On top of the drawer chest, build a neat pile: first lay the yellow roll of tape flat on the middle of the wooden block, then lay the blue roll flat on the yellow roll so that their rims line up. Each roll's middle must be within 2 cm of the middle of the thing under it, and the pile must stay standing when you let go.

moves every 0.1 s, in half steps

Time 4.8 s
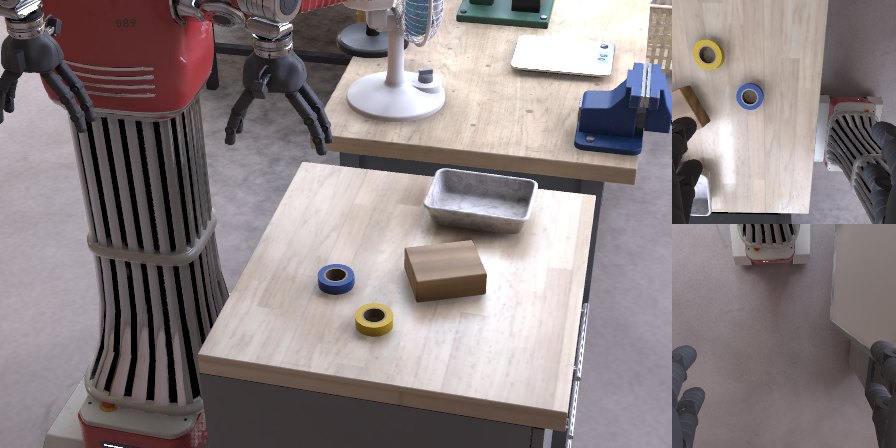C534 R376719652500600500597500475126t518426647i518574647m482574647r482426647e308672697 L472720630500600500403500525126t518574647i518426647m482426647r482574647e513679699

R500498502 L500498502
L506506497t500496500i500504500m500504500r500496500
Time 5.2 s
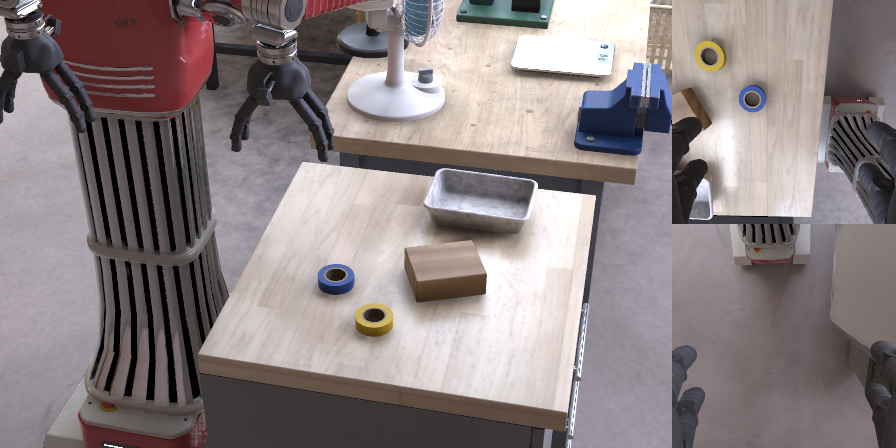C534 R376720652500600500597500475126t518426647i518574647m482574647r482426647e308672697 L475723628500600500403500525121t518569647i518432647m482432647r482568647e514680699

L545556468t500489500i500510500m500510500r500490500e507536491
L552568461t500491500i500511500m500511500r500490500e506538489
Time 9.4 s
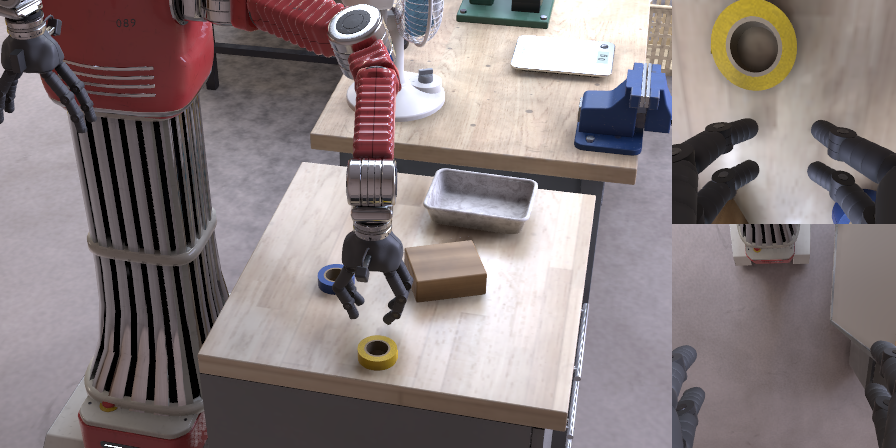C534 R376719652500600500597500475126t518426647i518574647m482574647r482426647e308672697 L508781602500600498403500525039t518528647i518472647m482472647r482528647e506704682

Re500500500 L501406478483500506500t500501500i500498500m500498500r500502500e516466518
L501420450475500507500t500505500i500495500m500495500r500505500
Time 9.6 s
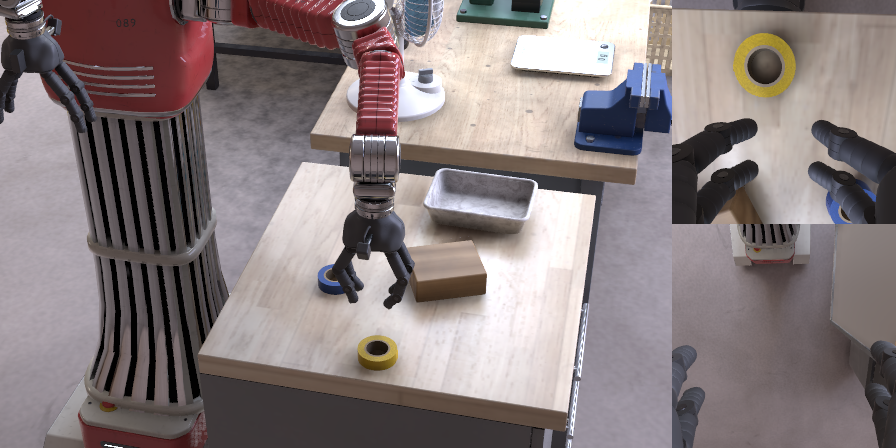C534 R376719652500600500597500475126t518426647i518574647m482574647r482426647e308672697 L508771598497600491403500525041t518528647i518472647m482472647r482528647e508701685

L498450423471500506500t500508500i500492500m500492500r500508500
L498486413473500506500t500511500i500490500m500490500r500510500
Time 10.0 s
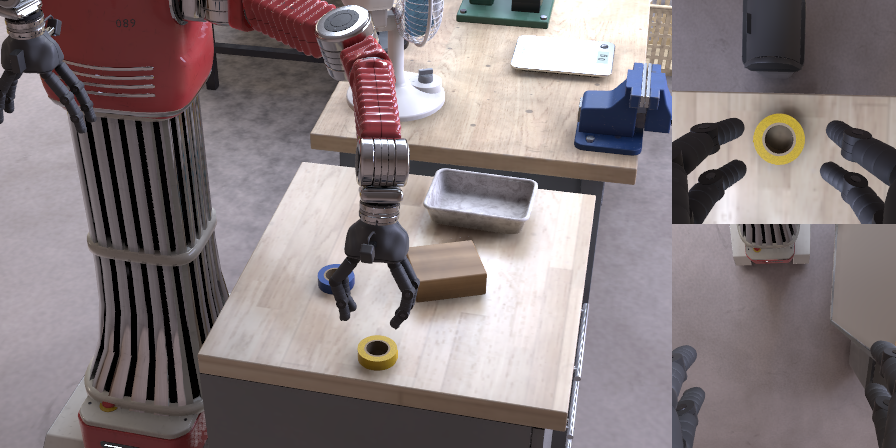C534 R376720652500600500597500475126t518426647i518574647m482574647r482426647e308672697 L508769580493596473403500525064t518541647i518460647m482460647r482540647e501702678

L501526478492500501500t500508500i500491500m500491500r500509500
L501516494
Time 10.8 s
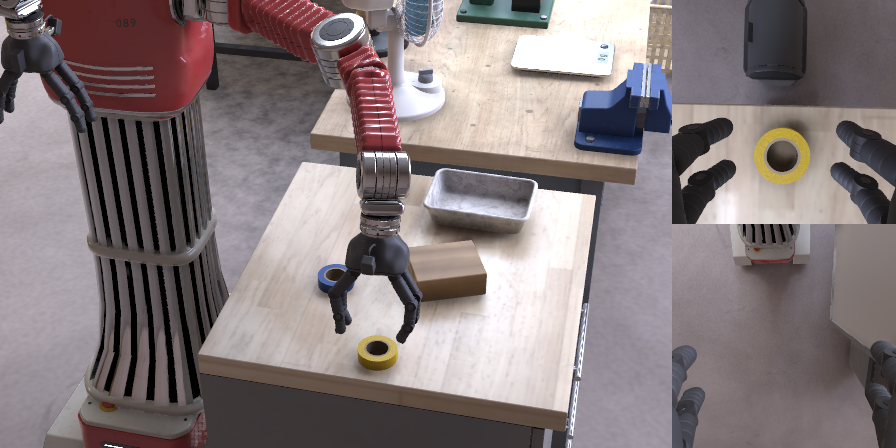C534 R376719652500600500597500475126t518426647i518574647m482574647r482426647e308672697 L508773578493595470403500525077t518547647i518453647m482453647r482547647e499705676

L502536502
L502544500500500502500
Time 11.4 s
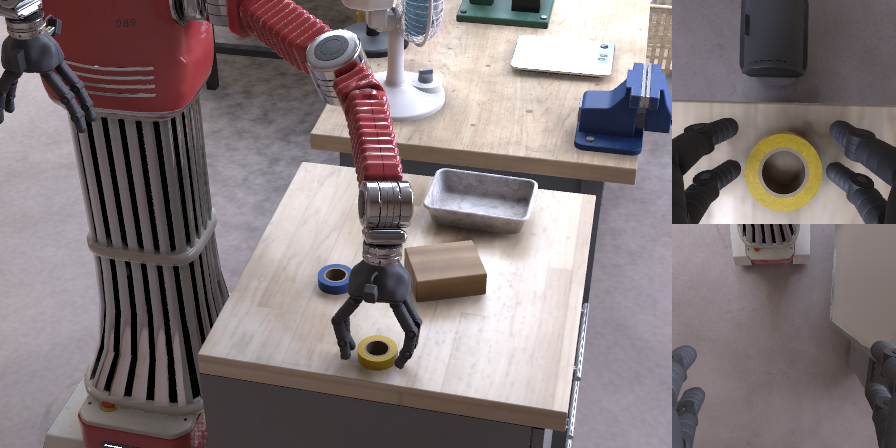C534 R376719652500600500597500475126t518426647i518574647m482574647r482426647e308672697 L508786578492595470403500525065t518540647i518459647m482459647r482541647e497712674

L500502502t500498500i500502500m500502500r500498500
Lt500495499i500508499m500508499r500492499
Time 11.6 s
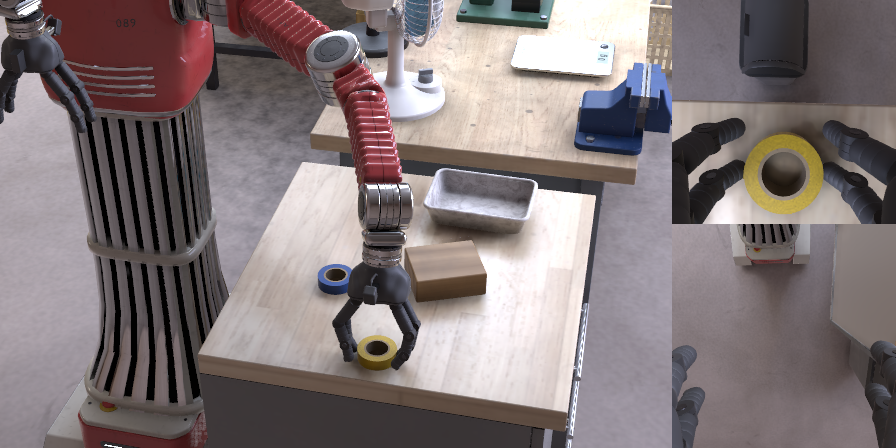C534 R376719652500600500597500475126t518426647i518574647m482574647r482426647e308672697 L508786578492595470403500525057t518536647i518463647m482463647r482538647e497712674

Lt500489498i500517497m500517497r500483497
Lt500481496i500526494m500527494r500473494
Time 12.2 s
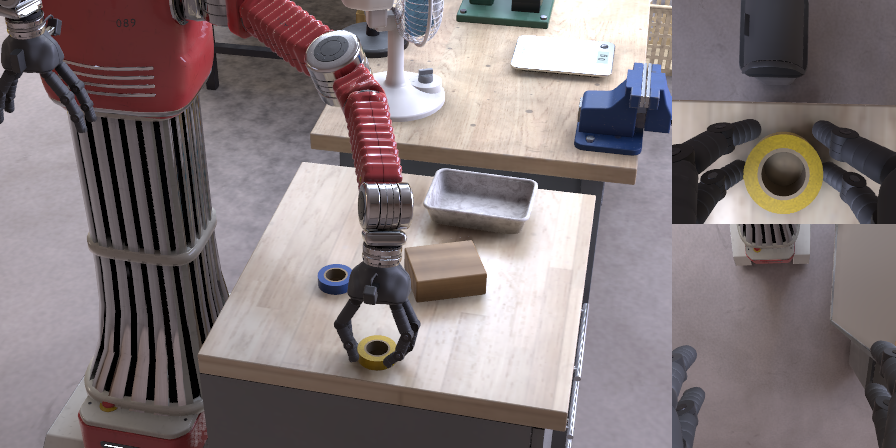C534 R376719652500600500597500475126t518426647i518574647m482574647r482426647e308672697 L508786578492595470403500525042t518530646i518472646m482464647r482537647e497712674

L500478502m500506500r500493500
L501456504m500507500r500492500
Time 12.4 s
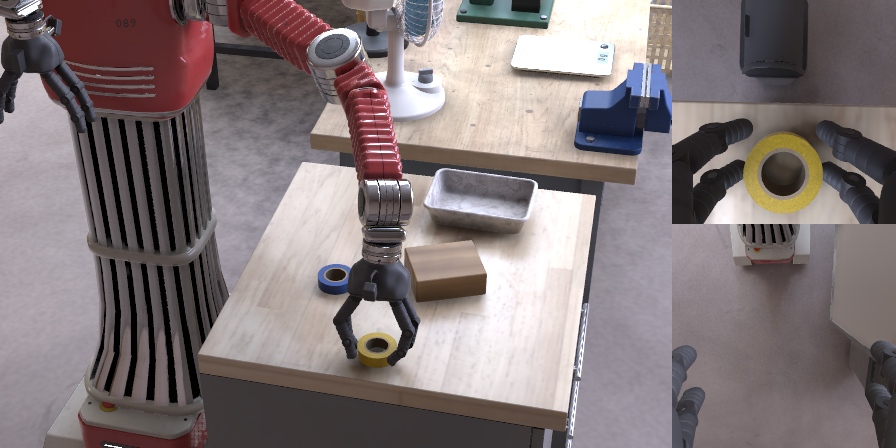C534 R376720652500600500597500475126t518426647i518574647m482574647r482426647e308672697 L508783578492595470403500525047t518531646i518468646m482463647r482536647e497711675

L508432513m500508499r500491499
L518418529m500509499r500491499
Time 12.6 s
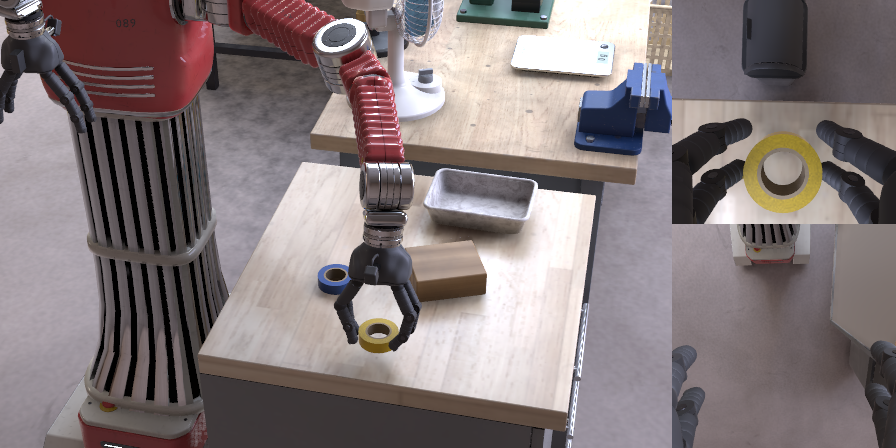C534 R376720652500600500597500475126t518426647i518574647m482574647r482426647e308672697 L509778579492595470403500525047t518531646i518468646m482463647r482536647e500708677

L531428551m500510499r500490499e561458555
Re500500500 L543446569m500511498r500489498e569468572
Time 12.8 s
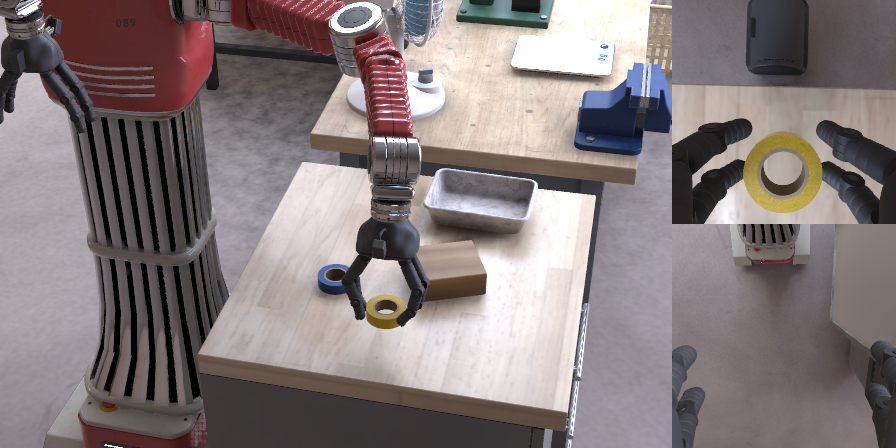C534 R376719652500600500597500475126t518426647i518574647m482574647r482426647e308672697 L512770584492595470403500525047t518531646i518468646m482464647r482536647e506703683

L550470580500500500500m500512498
L553488586r500488498
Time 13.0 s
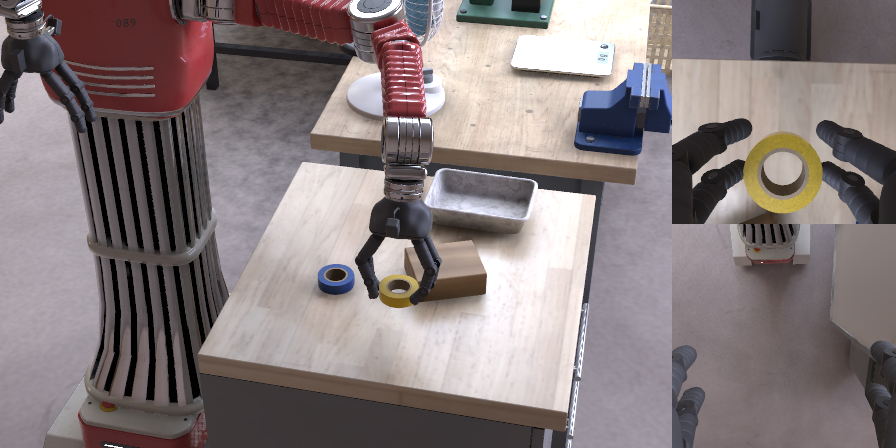C534 R376719652500600500597500475126t518426647i518574647m482574647r482426647e308672697 L519767595492595470403500525047t518531646i518468646m482464647r482536647e514702691

L554494588m500513498
L555496586m500514498r500487497
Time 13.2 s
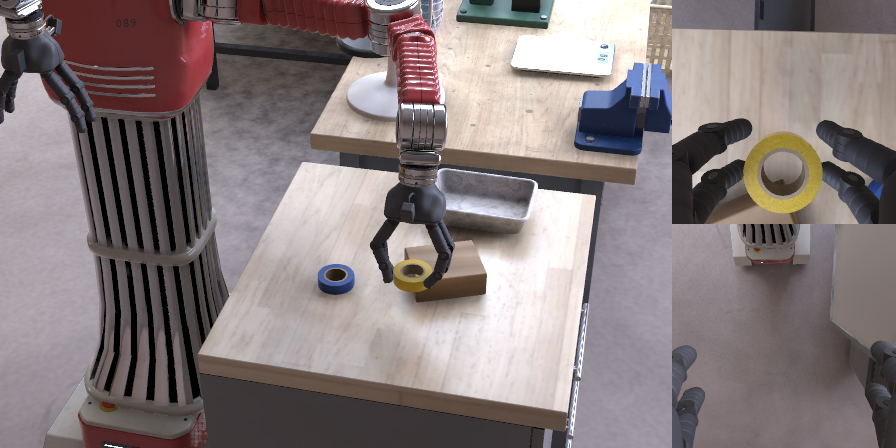C534 R376719652500600500597500475126t518426647i518574647m482574647r482426647e308672697 L525766604492595469403500525047t518531646i518468646m482464647r482536647e521703701

L553498586r500486497
L551500584m500515497r500485497
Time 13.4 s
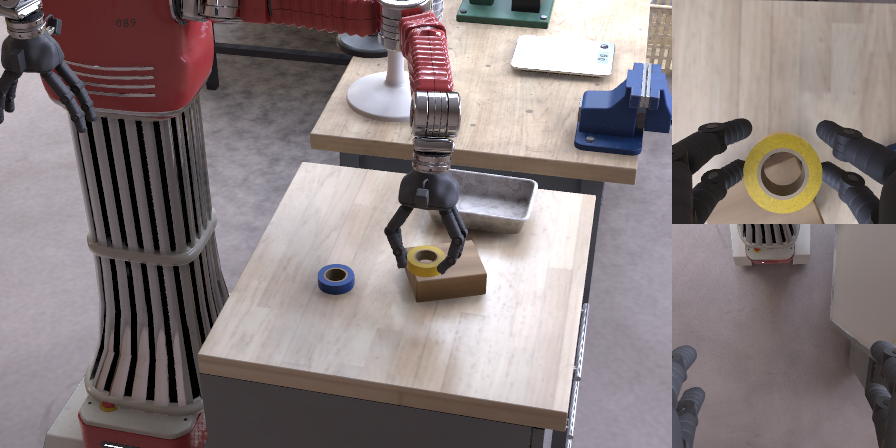C534 R376719652500600500597500475126t518426647i518574647m482574647r482426647e308672697 L530766613492595469403500525047t518531646i518468646m482464647r482535647e525706711

L546504575m500516497
L541508566m500517497r500484497
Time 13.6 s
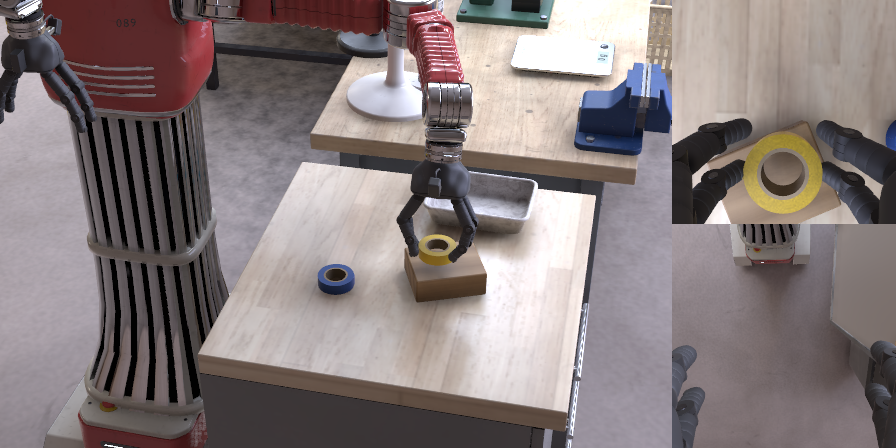C534 R376719652500600500597500475126t518426647i518574647m482574647r482426647e308672697 L535767621492595469403500525047t518531646i518468646m482464647r482535647e529709719

L528512544
L517516527m500518496r500483496
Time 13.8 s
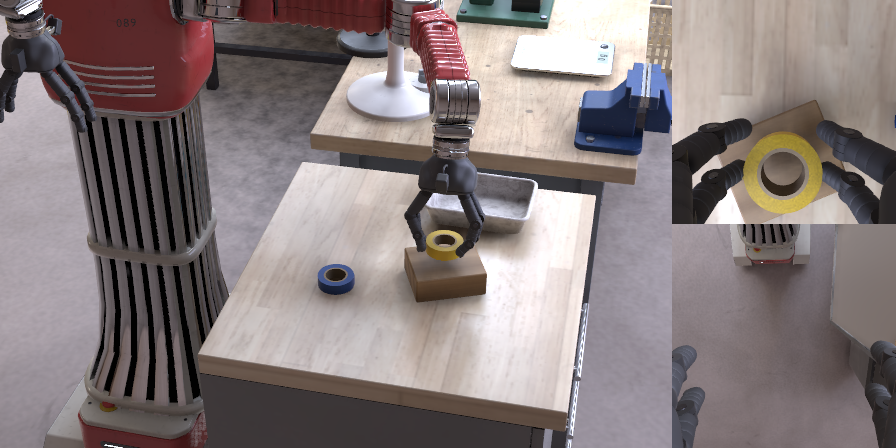C534 R376719652500600500597500475126t518426647i518574647m482574647r482426647e308672697 L538769625492595470403500525047t518531646i518468646m482464647r482535647e530711724

L507510511m500519496
Lr500482496
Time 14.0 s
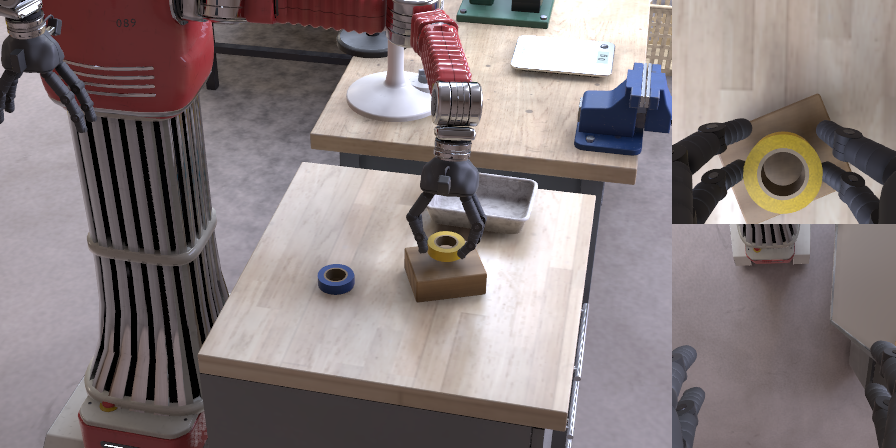C534 R376719652500600500597500475126t518426647i518574647m482574647r482426647e308672697 L538770626492595470403500525047t518531646i518468646m482464647r482535647e530711725

Lm500520496r500481496
hold
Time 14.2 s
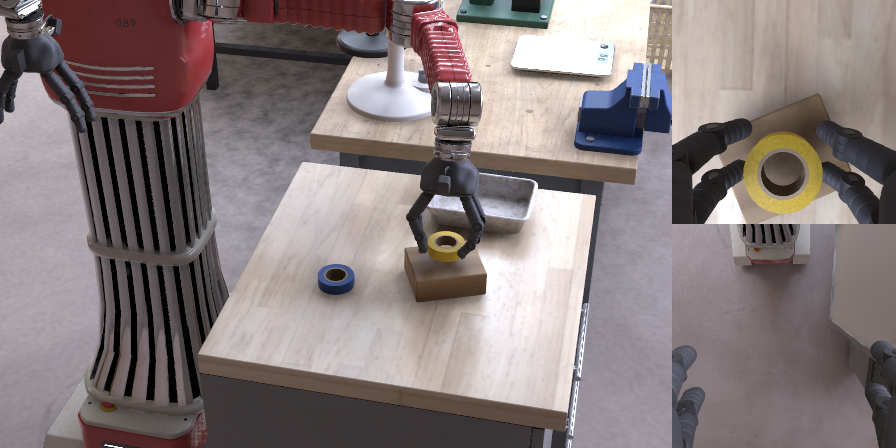C534 R376719652500600500597500475126t518426647i518574647m482574647r482426647e308672697 L538770626492595470403500525047t518531646i518468646m482464647r482535647e530711725

L500498502m500521495r500480495
L498508502m500522495
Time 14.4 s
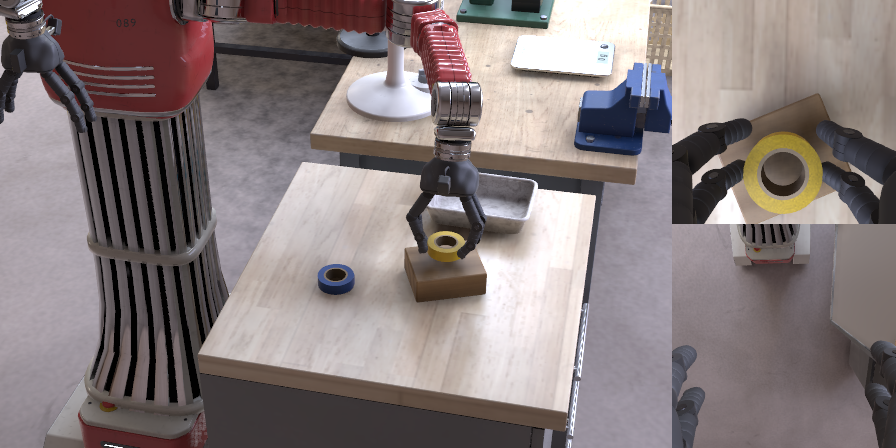C534 R376719652500600500597500475126t518426647i518574647m482574647r482426647e308672697 L538770626492595470403500525047t518531646i518468646m482464647r482535647e530711725

L500518502r500479495
L500518500m500523495
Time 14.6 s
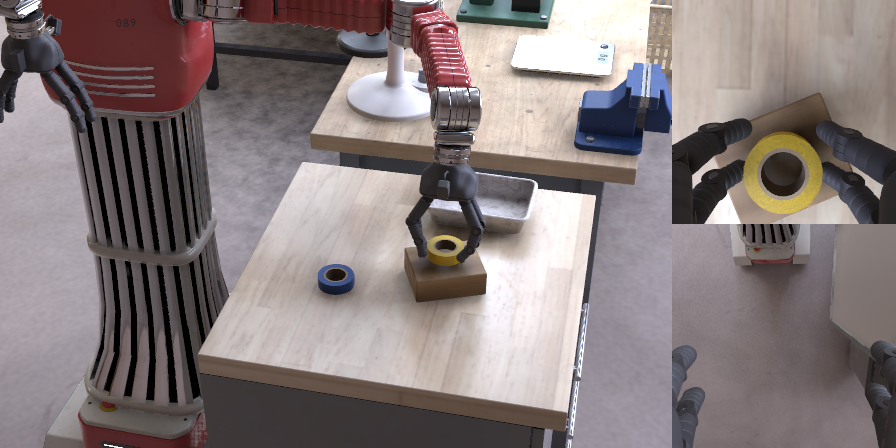C534 R376719652500600500597500475126t518426647i518574647m482574647r482426647e308672697 L538772626492595470403500525047t518531646i518468646m482464647r482535647e530711725

L500516500t500503500i500497500m500521495r500481495
Lt500507500i500494500m500517496r500484496
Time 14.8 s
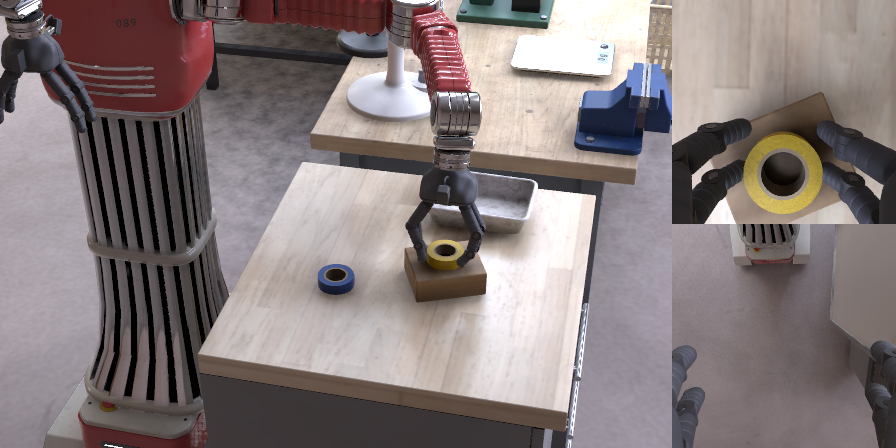C534 R376719652500600500597500475126t518426647i518574647m482574647r482426647e308672697 L538775626492595470403500525050t518533646i518467646m482465647r482535647e530711724

L500500502t500510500i500491500m500513497r500489497
Li500492500m500511497r500490497
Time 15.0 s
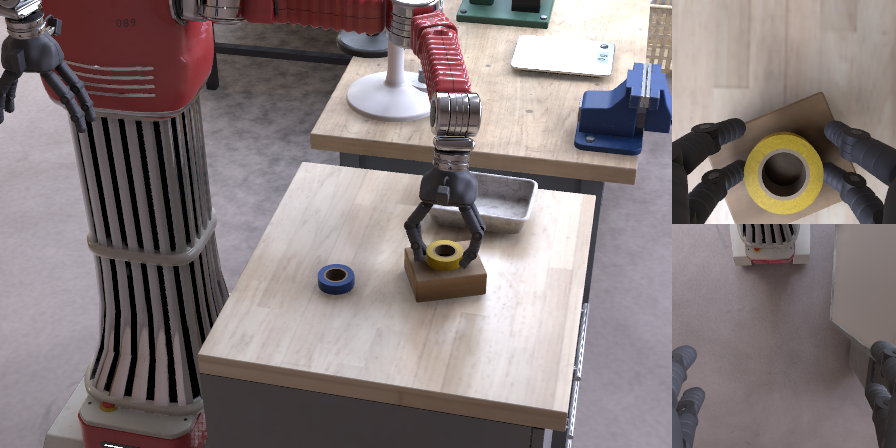C534 R376719652500600500597500475126t518426647i518574647m482574647r482426647e308672697 L538775626492595470403500525062t518539646i518462646m482465646r482536646e530711724

Lm500510498r500491498
Lm500508498
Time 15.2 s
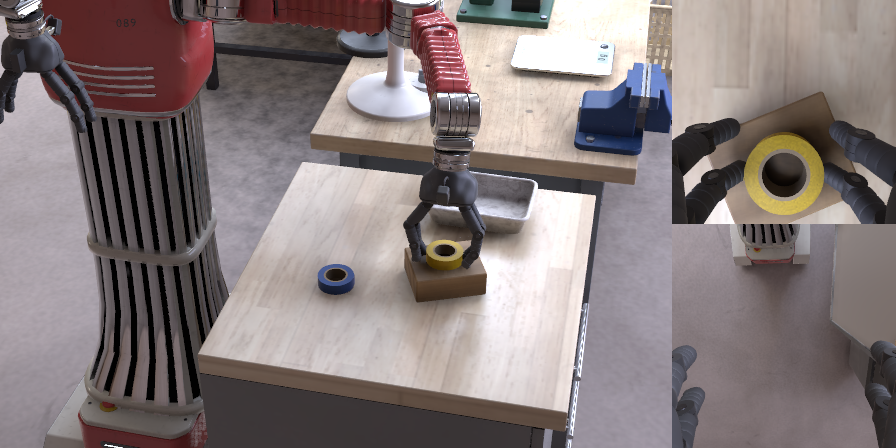C534 R376719652500600500597500475126t518426647i518574647m482574647r482426647e308672697 L538775626492595470403500525067t518542646i518459646m482465646r482537646e530711725

Lm500507498r500492499
Lm500506499r500493499
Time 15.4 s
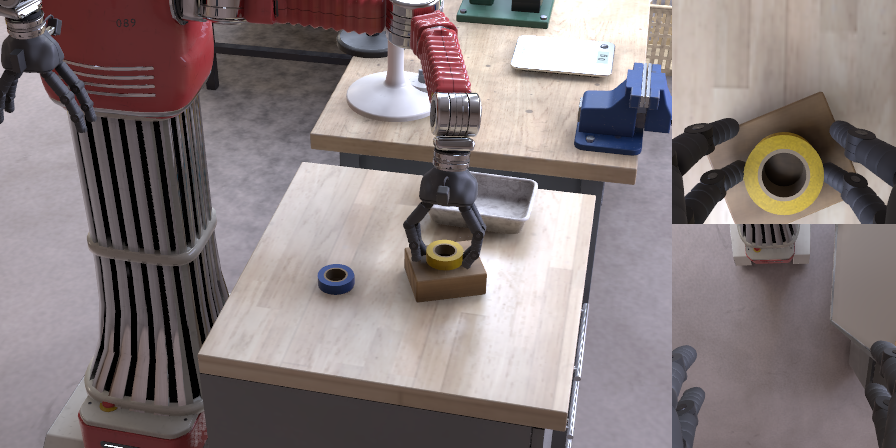C534 R376719652500600500597500475126t518426647i518574647m482574647r482426647e308672697 L538775626492595470403500525067t518542646i518458646m482464646r482537646e530711725

Lm500505499r500494499
Lm500504500r500495500
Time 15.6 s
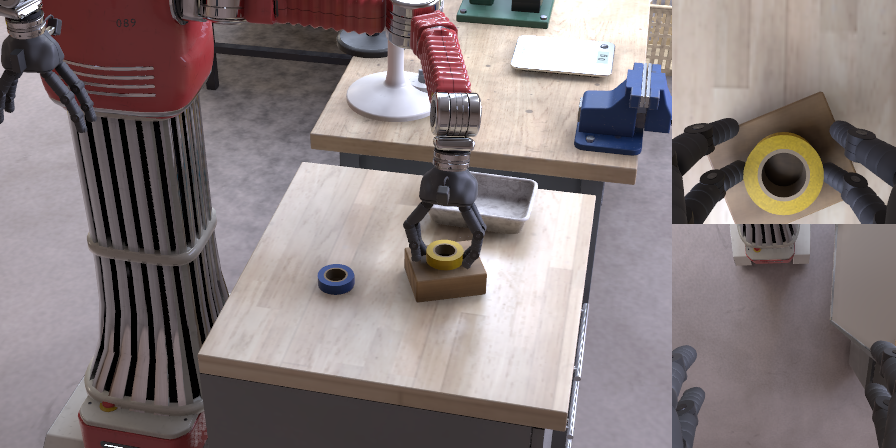C534 R376719652500600500597500475126t518426647i518574647m482574647r482426647e308672697 L538775626492595470403500525067t518542646i518458646m482464646r482537646e530711725

Lm500503500r500496500
Lm500502500r500497500
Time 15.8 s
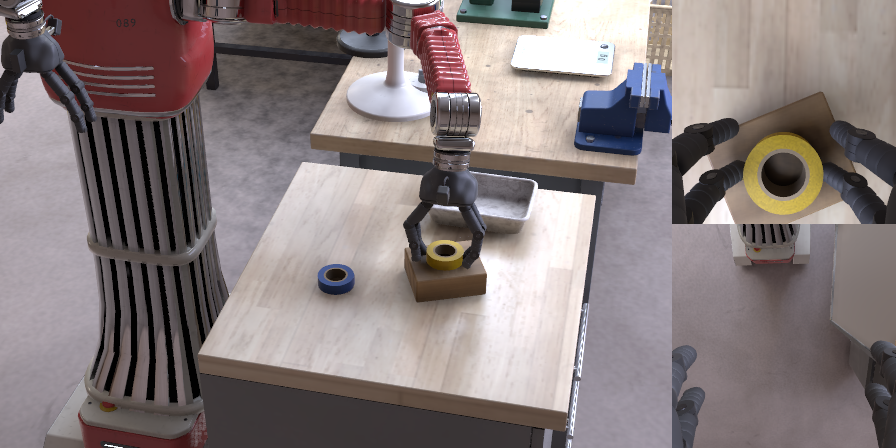C534 R376719652500600500597500475126t518426647i518574647m482574647r482426647e308672697 L538775626492595470403500525067t518542646i518458646m482464646r482537646e530711725

Lm500501500r500498500
Lm500500501r500499500
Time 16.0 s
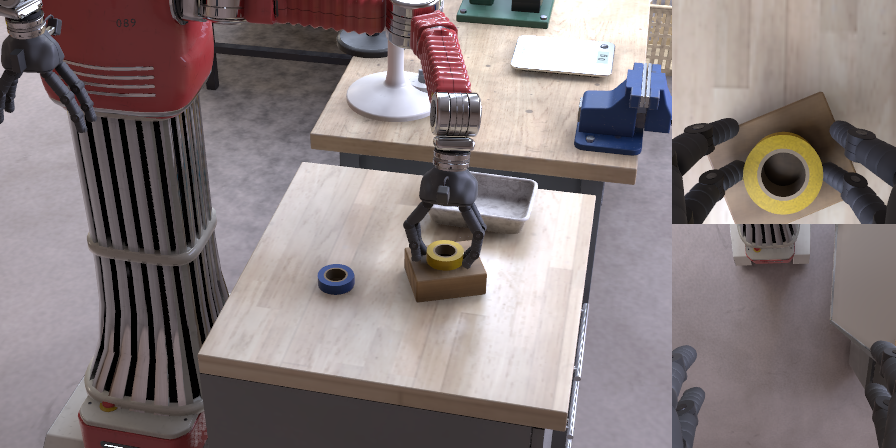C534 R376719652500600500597500475126t518426647i518574647m482574647r482426647e308672697 L538775626492595470403500525067t518542646i518458646m482463646r482537646e530711725

Lm500499500r500500501
Lm500499500r500501500
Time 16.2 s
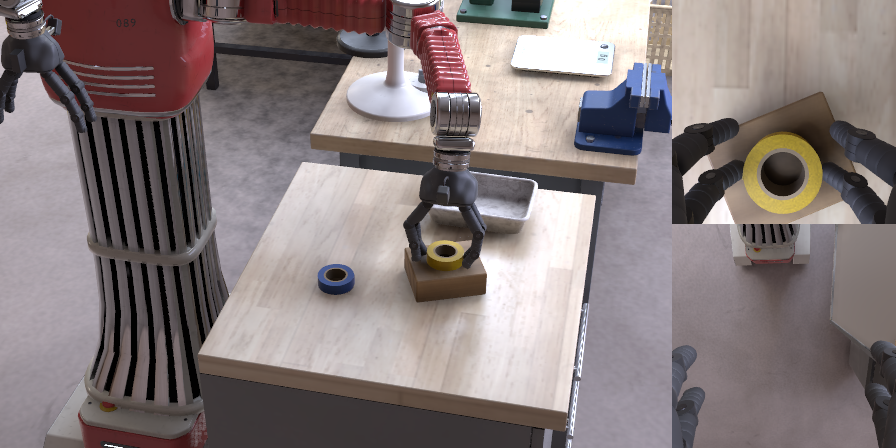C534 R376719652500600500597500475126t518426647i518574647m482574647r482426647e308672697 L538775626492595470403500525067t518542646i518458646m482462647r482537646e530711725

Lm500499500r500502500
Lm500497500r500503500
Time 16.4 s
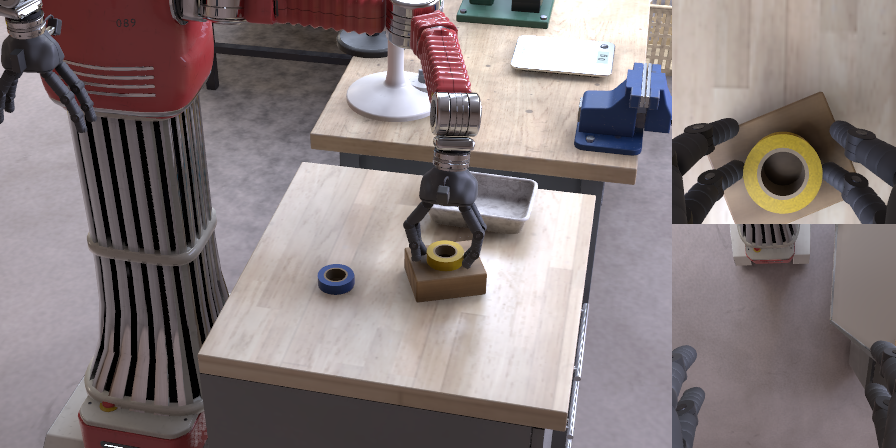C534 R376719652500600500597500475126t518426647i518574647m482574647r482426647e308672697 L538775626492595470403500525067t518542646i518458646m482462646r482538646e530711725

Lm500497500r500504500
Lm500497500
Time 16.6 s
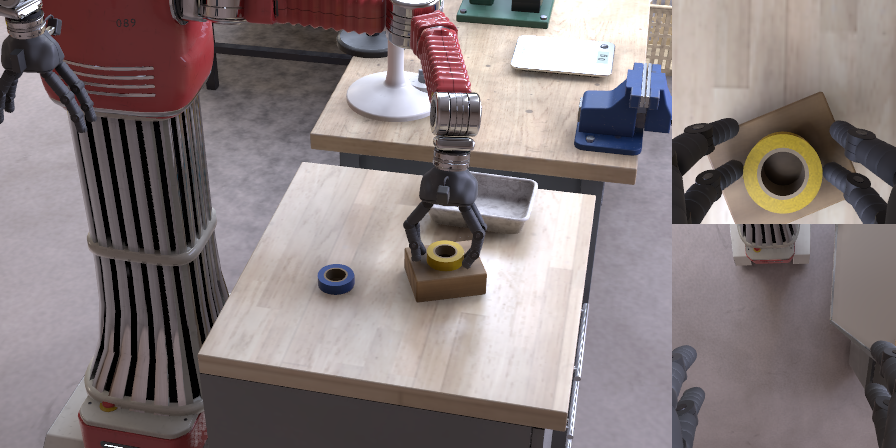C534 R376719652500600500597500475126t518426647i518574647m482574647r482426647e308672697 L538775626492595470403500525067t518542646i518458646m482460646r482540647e530711725

L500494502
L496478501t500502500i500498500m500497500r500503500
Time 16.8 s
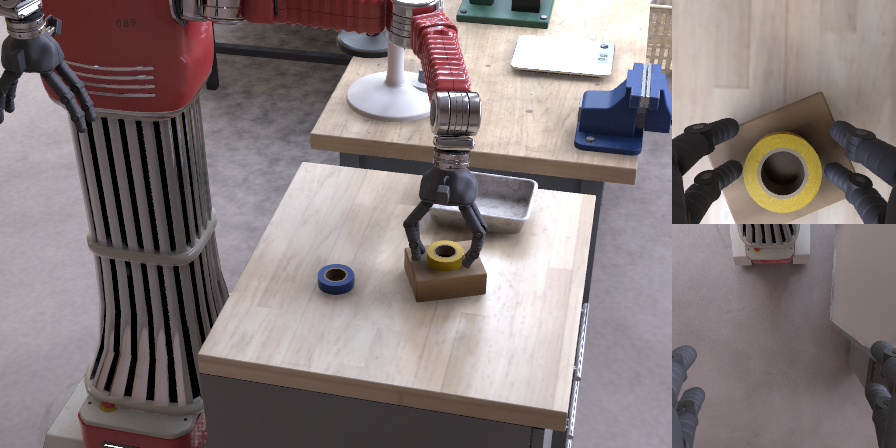C534 R376719652500600500597500475126t518426647i518574647m482574647r482426647e308672697 L538774626492595470403500525068t518542646i518458646m482459647r482541646e530711725

L488458502e500504502
L459448504506500499500e498504500
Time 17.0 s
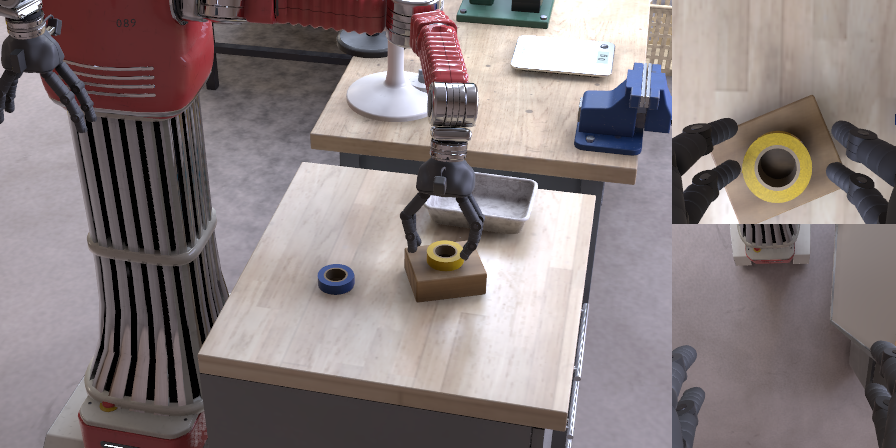C534 R376719652500600500597500475126t518426647i518574647m482574647r482426647e308672697 L536769626492595470403500525070t518543646i518457646m482457646r482543647e530712725

L426452508510500497500
L400470506515500496500
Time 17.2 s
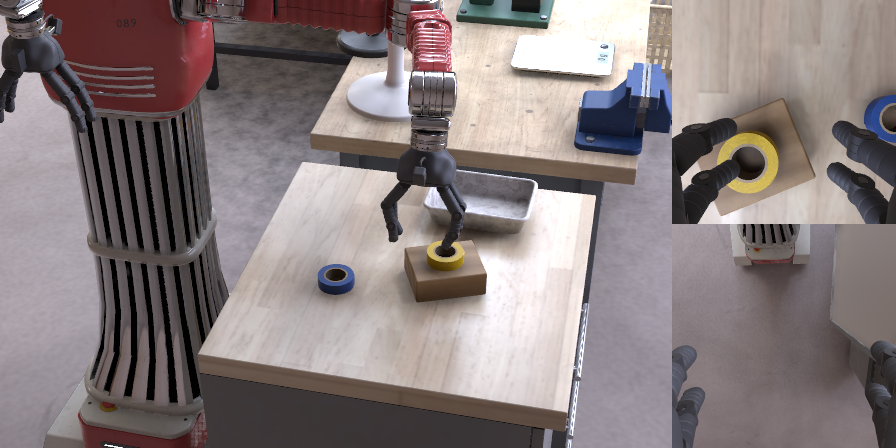C534 R376719652500600500597500475126t518426647i518574647m482574647r482426647e308672697 L526764627493596475403500525071t518544646i518457646m482457646r482543647e530711724

L394496508519500495500
L392508507521500495500
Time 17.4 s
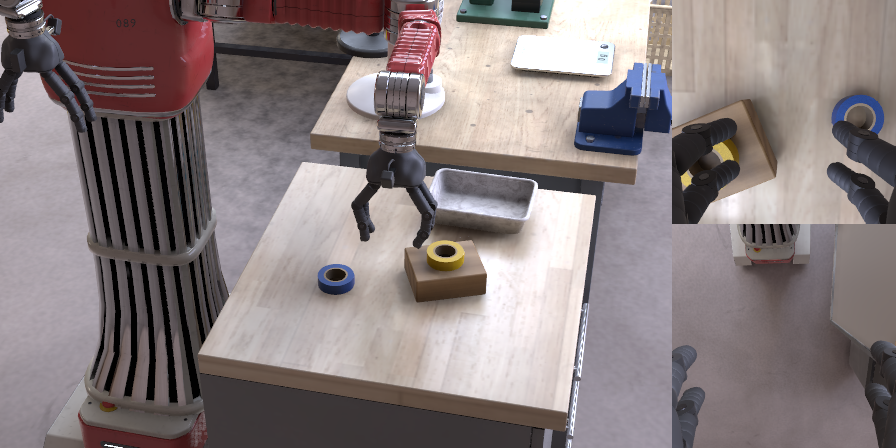C534 R376719652500600500597500475126t518426647i518574647m482574647r482426647e308672697 L515765628496598482403501525071t518544646i518457646m482457646r482544647e529710721

L394512508519500495500
L400520508517500496500
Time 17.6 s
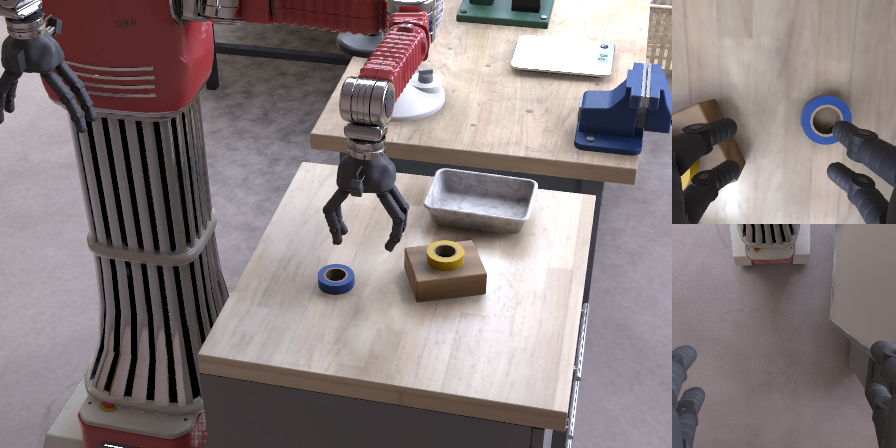C534 R376719652500600500597500475126t518426647i518574647m482574647r482426647e308672697 L503767629498599489403501525071t518544646i518457646m482457646r482544647e528708716

L414528508514500498500
L447530507510500499500
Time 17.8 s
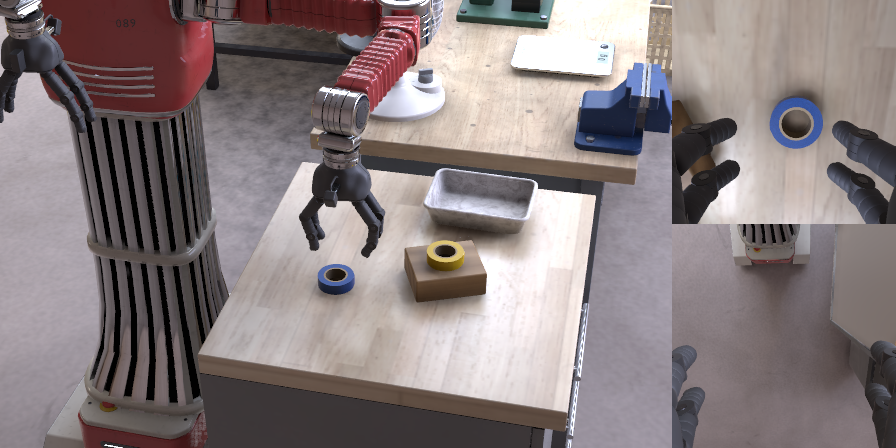C534 R376719652500600500597500475126t518426647i518574647m482574647r482426647e308672697 L495771630499600494403501525071t518544646i518457646m482457646r482544647e525706711

L473528504
L490518503502500500500
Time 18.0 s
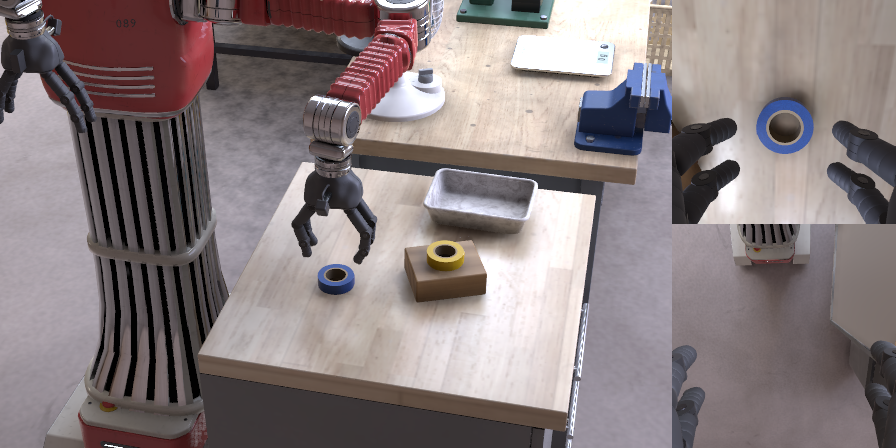C534 R376719652500600500597500475126t518426647i518574647m482574647r482426647e308672697 L493774630499600495403501525071t518544646i518457646m482457646r482544647e525706709

hold
hold
